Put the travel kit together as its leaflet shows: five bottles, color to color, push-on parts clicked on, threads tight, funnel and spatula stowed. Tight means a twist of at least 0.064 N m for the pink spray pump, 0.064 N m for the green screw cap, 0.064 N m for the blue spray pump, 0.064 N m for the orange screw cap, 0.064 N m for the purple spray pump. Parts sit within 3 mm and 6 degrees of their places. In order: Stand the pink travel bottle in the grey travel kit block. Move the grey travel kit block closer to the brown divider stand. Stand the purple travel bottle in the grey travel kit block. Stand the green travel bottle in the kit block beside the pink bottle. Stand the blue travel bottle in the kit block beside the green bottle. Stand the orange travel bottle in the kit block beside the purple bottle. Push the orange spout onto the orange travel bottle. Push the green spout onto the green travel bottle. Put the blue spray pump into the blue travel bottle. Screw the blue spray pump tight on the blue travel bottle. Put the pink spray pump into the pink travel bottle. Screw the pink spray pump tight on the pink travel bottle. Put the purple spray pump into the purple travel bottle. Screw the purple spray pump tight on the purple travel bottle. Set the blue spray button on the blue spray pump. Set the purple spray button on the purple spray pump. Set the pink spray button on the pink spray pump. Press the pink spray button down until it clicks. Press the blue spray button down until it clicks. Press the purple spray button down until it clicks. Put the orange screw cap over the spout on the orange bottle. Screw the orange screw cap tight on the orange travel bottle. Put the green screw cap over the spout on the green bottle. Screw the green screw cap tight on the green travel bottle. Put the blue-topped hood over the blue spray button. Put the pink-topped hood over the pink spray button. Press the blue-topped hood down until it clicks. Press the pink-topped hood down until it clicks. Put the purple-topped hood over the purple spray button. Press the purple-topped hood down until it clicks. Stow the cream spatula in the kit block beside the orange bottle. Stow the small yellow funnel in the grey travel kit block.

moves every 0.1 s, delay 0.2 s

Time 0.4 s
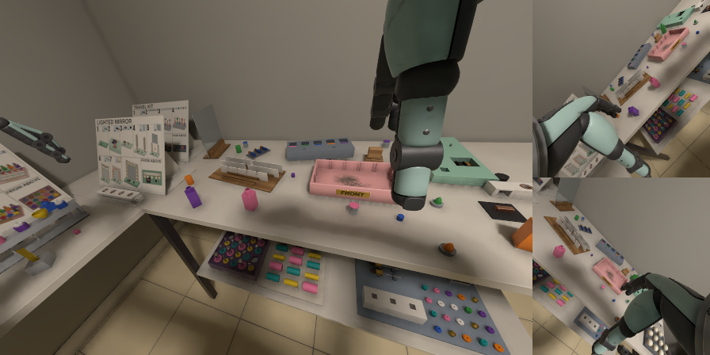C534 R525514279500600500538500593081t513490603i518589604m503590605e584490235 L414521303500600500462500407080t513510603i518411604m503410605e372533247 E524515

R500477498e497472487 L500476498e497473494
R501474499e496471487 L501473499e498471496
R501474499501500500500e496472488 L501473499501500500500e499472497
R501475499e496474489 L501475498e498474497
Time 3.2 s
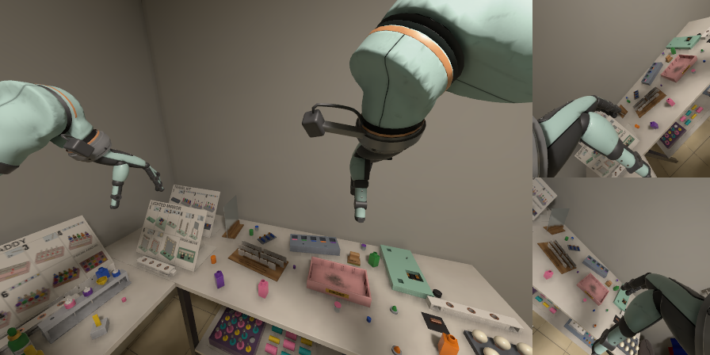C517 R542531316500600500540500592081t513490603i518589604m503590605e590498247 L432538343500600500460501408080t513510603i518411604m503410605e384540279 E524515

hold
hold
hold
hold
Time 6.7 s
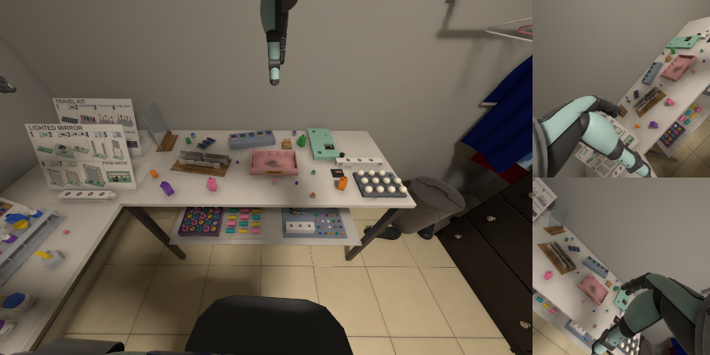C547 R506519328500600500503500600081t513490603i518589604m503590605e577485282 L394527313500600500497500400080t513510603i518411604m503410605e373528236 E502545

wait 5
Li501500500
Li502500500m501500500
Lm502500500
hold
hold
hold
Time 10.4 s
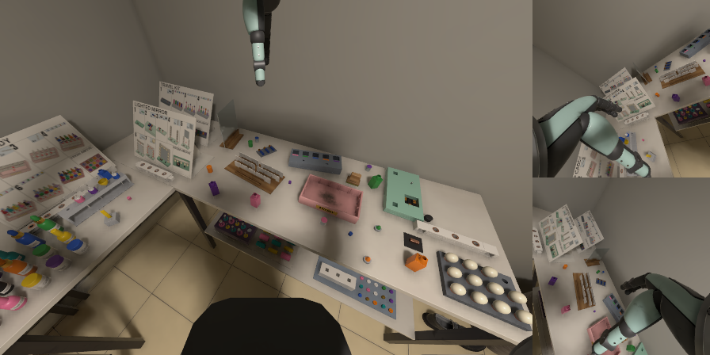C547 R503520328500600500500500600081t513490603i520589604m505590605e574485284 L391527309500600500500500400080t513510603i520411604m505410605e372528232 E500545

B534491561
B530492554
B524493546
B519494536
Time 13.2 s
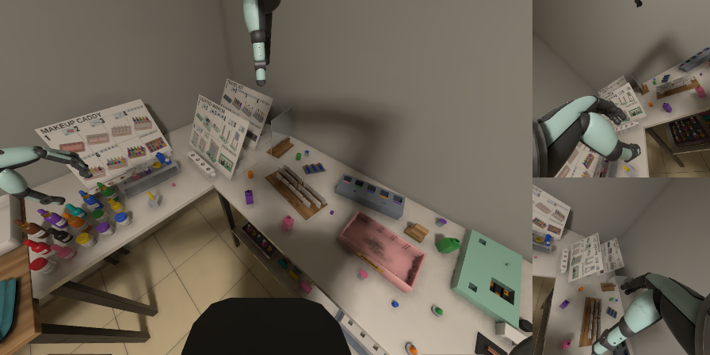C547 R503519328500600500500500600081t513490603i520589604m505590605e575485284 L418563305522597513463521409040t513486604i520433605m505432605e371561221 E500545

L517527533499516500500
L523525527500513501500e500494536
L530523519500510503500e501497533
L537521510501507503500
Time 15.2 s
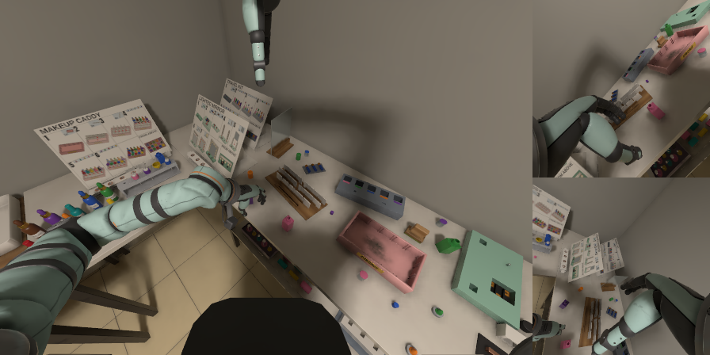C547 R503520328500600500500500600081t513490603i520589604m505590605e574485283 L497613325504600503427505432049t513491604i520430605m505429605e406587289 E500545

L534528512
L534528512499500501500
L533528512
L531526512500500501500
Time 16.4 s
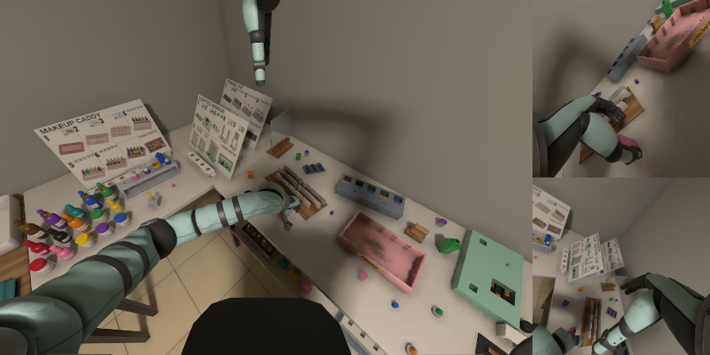C547 R503520328500600500500500600081t513490603i520589604m505590605e574485283 L527641336499600500426500433049t513491604i520430605m505429605e441598293 E500545

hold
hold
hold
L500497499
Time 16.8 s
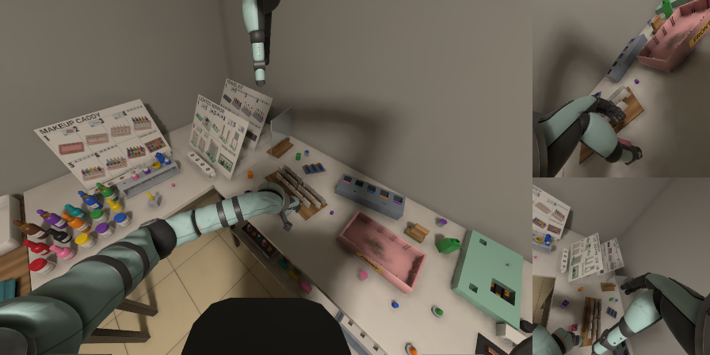C547 R503520328500600500500500600081t513490603i520589604m505590605e574485283 L527641336500600500426500432049t513491604i520430605m505429605e440598293 E500545

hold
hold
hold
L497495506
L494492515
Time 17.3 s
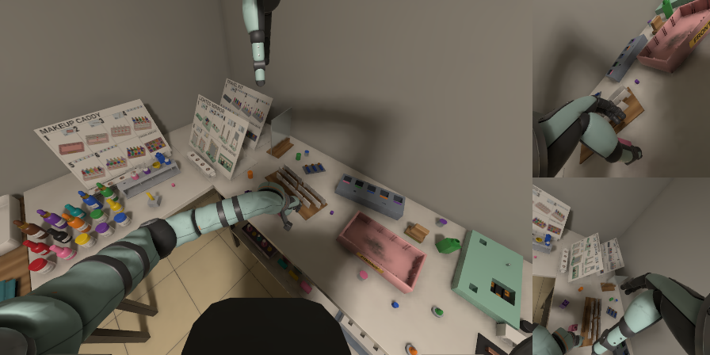C547 R503520328500600500500500600081t513490603i520589604m505590605e574485283 L527641336500600500426500432049t513491604i520430605m505429605e440598293 E500545

L490490525500499500500
L488489531
L489493529500499499500
L492500521
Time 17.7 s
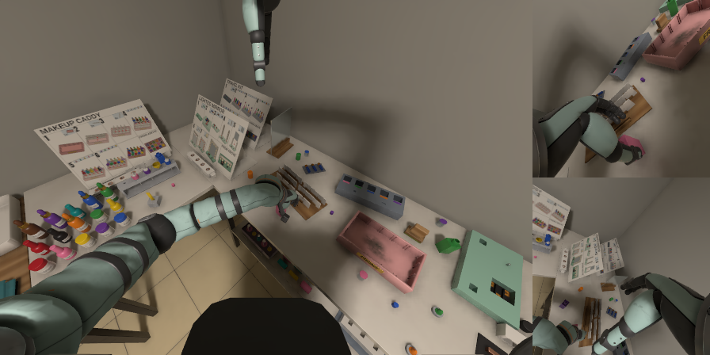C547 R503520328500600500500500600081t513490603i520589604m505590605e574485284 L523638345499600500427500432049t513491604i520430605m505429605e440593297 E500545

L496507511500500500500
L499511503
L500507499
hold
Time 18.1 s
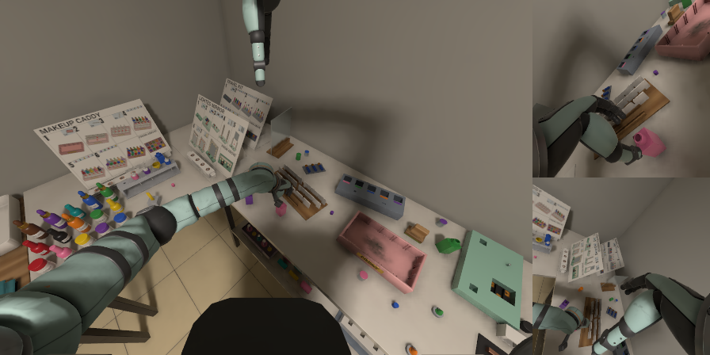C547 R503520328500600500500500600081t513490603i520589604m505590605e574485283 L521639352500600499427500432049t513491604i520430605m505429605e441592298 E500545

hold
hold
hold
R500499499 L499507499501503500500
L498516500501506500500
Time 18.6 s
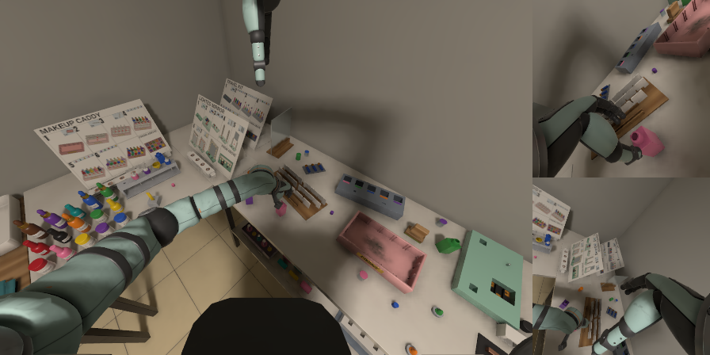C547 R503519328500600500500500600081t513490603i520589604m505590605e574485283 L521641353500600500427500432049t513491604i520430605m505429605e441593298 E500545

L499520499
L500520499500501500500
L500518499
L500515499
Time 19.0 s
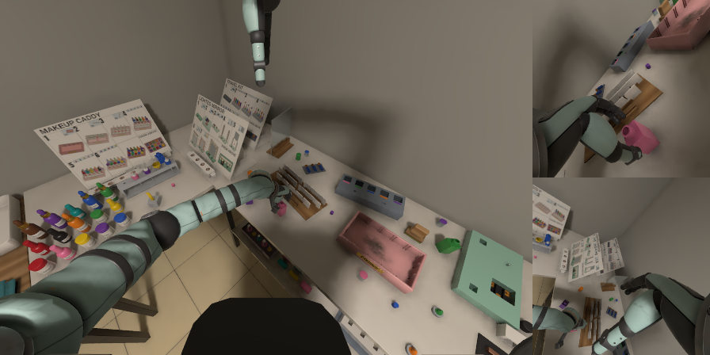C547 R503520328500600500500500600081t513490603i520589604m505590605e574485283 L520648353500600500423500436049t513491604i520430605m505429605e442594297 E500545

L500508499
hold
hold
Lt500497500i500503500m500502500
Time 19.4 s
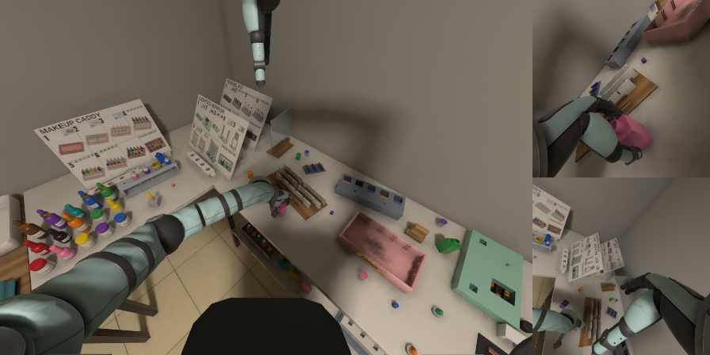C547 R503520328500600500500500600081t513490603i520589604m505590605e574485283 L520654353500600500423500436049t513491604i520430605m505429605e444596295 E500545

Lt500494500i500505500m500505500
Li500505500
Lt500495500i500505500m500504500
Lt500496500i500505500m500504500
Lt500496500i500505500m500504500
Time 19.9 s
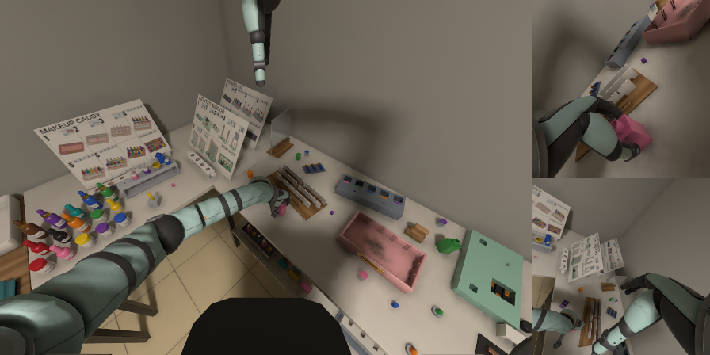C547 R503520328500600500500500600081t513490603i520589604m505590605e574485283 L520654353500600500423500436040t513487605i520434605m505434605e444596295 E500545

Lt500496500i500505500m500504500
Lt500496500i500504500m500504500
Lt500496500i500504500m500504500
Lt500501500i500499500m500504500
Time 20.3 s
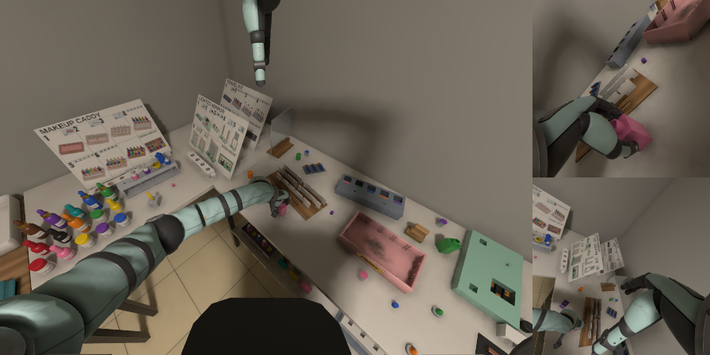C547 R503520328500600500500500600081t513490603i520589604m505590605e574485283 L520654353500600500423500436030t513482605i520440605m505439605e444596295 E500545

Lt500498500i500501500m501500500
Lt500492498i500503499m500501499
Lt501486497i500506499m500504499
Lt501485496i499507498m499506498
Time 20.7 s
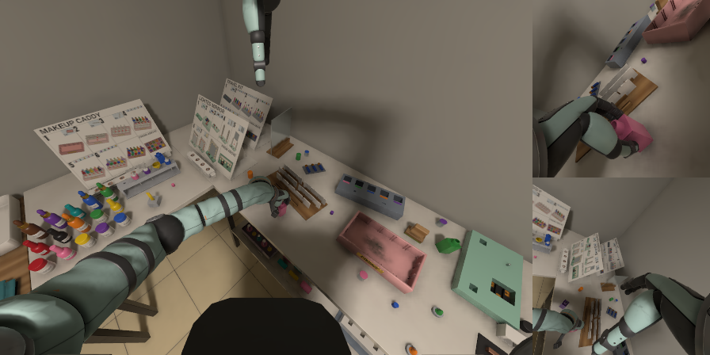C547 R503520328500600500500500600081t513490603i520589604m505590605e574485283 L520654353500600500423500436029t513482605i520441605m506440605e444596295 E500545

Lt501487497i499508498
Lm500507498
hold
Lt501487497
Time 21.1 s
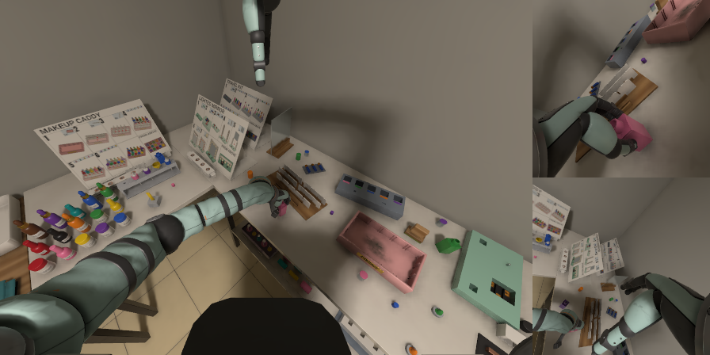C547 R503520328500600500500500600081t513490603i520589604m505590605e574485283 L520654353500600500423500436027t513480604i520441605m505440605e444596295 E500545

hold
hold
R499499498499500501500
R496502498498501505500
R492505498496502509500e503505505
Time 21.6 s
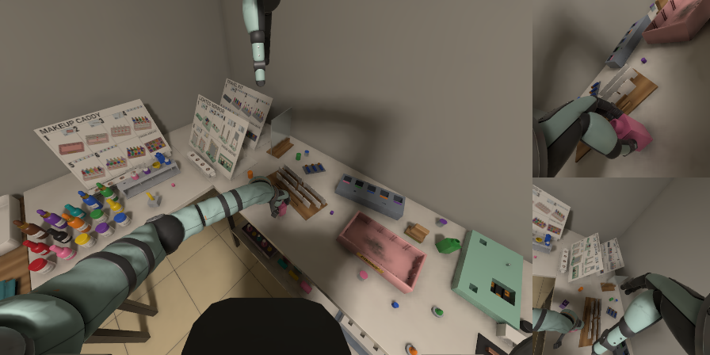C547 R502520328499600499500501600081t513490603i520589604m505590605e574485284 L520654353500600500423500436027t513480604i520441605m506440605e444596295 E500545

R489507498493503514500e505506505 L500499499
R485508497489505520500e508510508
R481507495485507525500e510513511
R478505494482509529500e511515512
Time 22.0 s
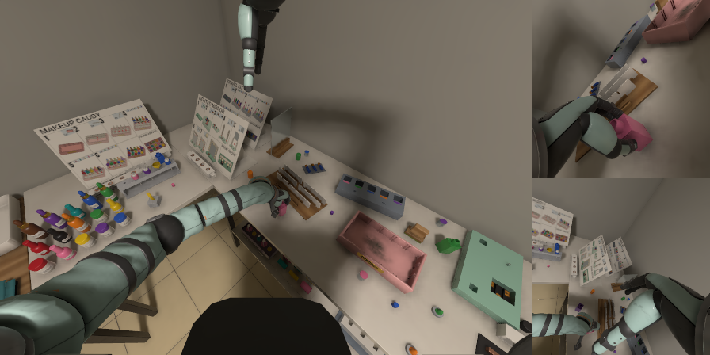C547 R498523327482598491503509600081t513490603i520589604m505590605e576487285 L520654353500600500423500436027t513480604i520441605m506440605e444596295 E500545

R475501493477512534500e513518513
R475495493471516538500e515521514
R477487496465520541500e517523514
R481479503458523543500e518526514
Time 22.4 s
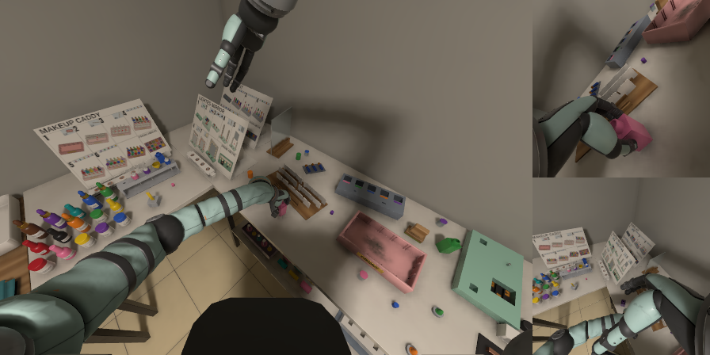C547 R486523324437572471507543590081t513490603i520589604m505590605e580493290 L520654353500600500423500436027t513480604i520441605m506440605e444596295 E500545

R488472512451526545500e519528513
R498467523444529547500e521530511
R511467535439530547500e522532509
R525472547434529548500e522533507
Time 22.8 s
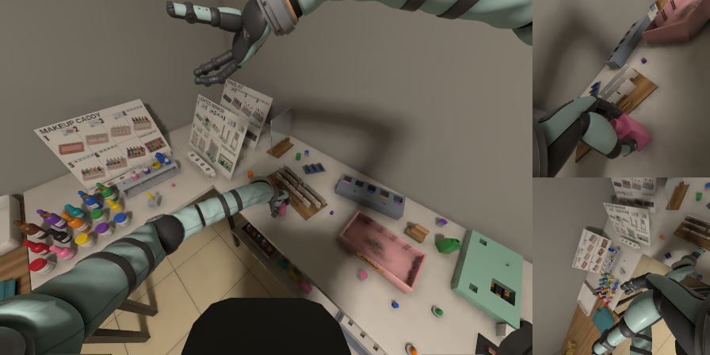C547 R478511328402496479487590542081t513490603i520589604m505590605e588504295 L520654353500600500423500436027t513480604i520441605m506440605e444596295 E500545

R539483558430529550500
R552498566428528551500
R563516566429528553500
R570534561431528554500e521534498
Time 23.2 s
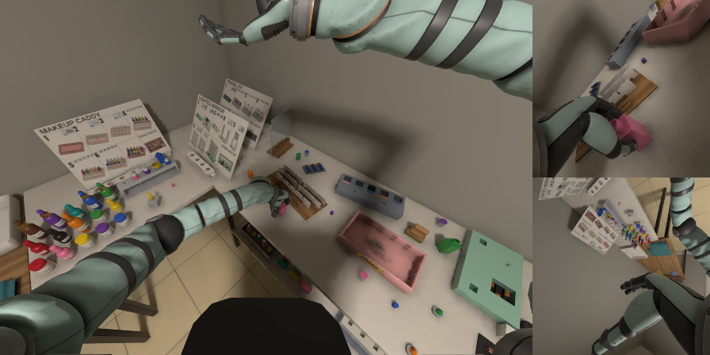C547 R492500354436448557426561472081t513490603i520589604m505590605e598516298 L520654353500600500423500436027t513480604i520441605m506441605e444596295 E500545

R575551553435529554500e520530495
R576564540439531553500e520529492 Lt502487497i499507499m499506498
R574573526444534551500e519529491
R572579512450537547500e517526490
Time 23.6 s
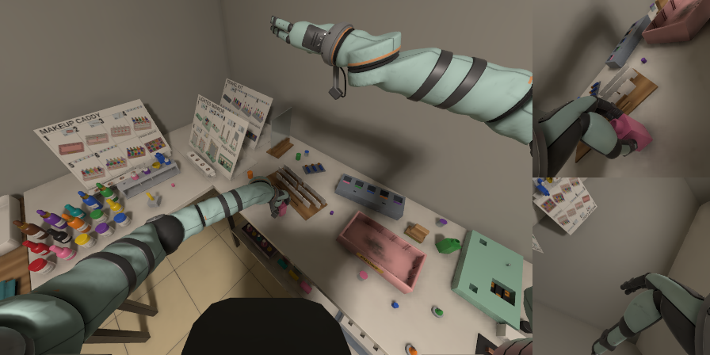C547 R526521381495512599408462500081t513490603i520589604m505590605e607530296 L520654353500600500423500436027t513480604i520441605m506440605e444596295 E500545

R569581498456539541500e516522488
R566578485461540534500e516519486
R561572475466539527500e515519486
R553564469471536520500e512517488
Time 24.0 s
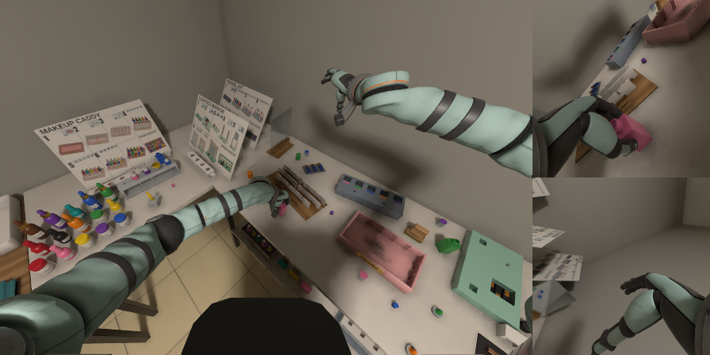C547 R558559384510579561469444577081t513490603i520589604m505590605e616542291 L520655353500600500423500436027t513480604i520441605m505441605e444597295 E500545

R544553467475533515500e509513490
R536542467479529510500e507509491
R529533469483524507500e505508493
R523523474487519504500e505506493
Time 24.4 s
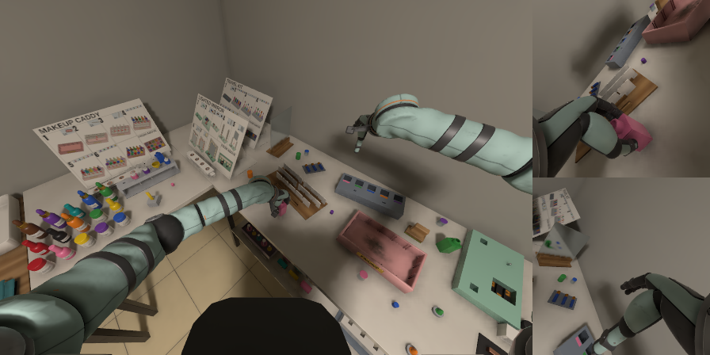C547 R580586369504598519528481594081t513490603i520589604m505590605e622548284 L520654353500600500423500436027t514480604i520441605m505441604e443596295 E500545

R516515480491514502500e502505497
R509509487494509501500
R503503494
hold
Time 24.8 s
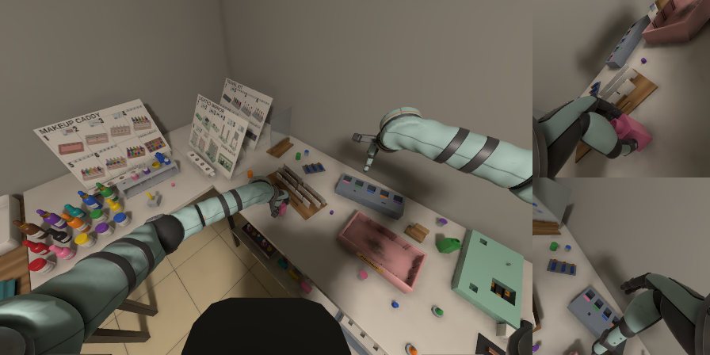C547 R590596359500600501554500584081t513490603i520589604m505590605e625551280 L520654353500600500423500436027t514480604i520441605m505441604e444596295 E500545

hold
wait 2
R498497498
R498496498
Lt500487497
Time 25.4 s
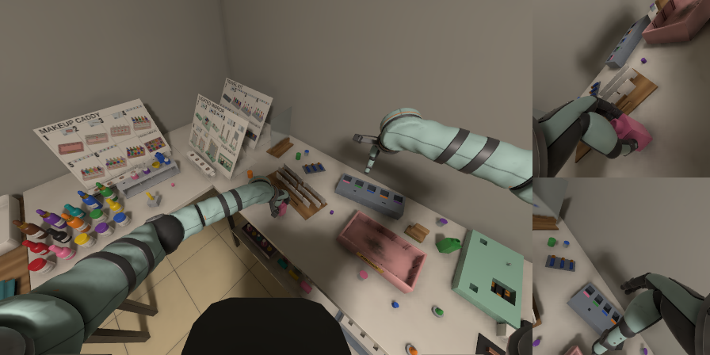C547 R590597358500600500554500584081t513490603i520589604m505590605e625551280 L520654353500600500423500436027t514480604i520441605m505441604e444596295 E500545

hold
hold
R504506500t500504501i500495501m500496500 L499489499
R509514502m500495500 L498478498
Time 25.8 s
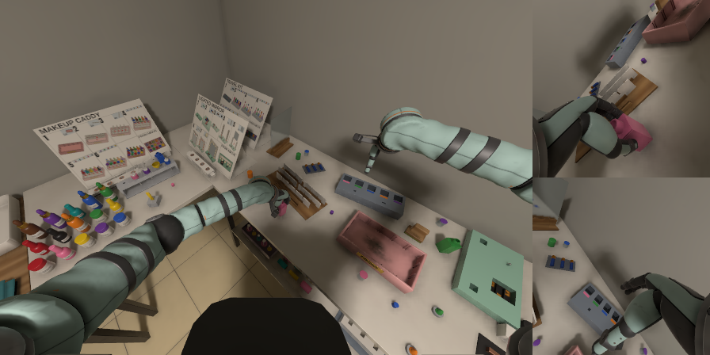C547 R590596358500600500554500584081t513490603i520589604m505590605e625551280 L520654353500600500423500436027t513480604i520441605m505441604e444596295 E500545

R515523505t500504501m500495500 L493470498500499500500
R520530506t500510502i500496501 L486466498500497500500
R523535507t500501500i501500500 L471473495500493500500
R525537507i500501500 L456482493500490500500
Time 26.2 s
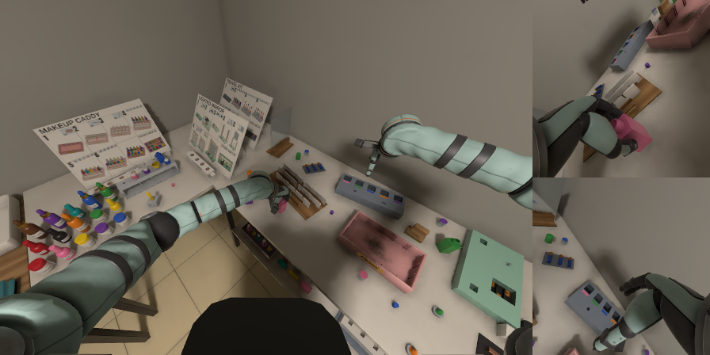C547 R594603360500600500554500584079t513493604i520584605m505585605e626554279 L519646353500600500424500435027t513480604i520441605m505441604e440594296 E500545

R526538508 L449485493499488500500
R525539508 L447486493499488500500
R526539508 L448487492500488500500
R526539507 L448487492500488500500
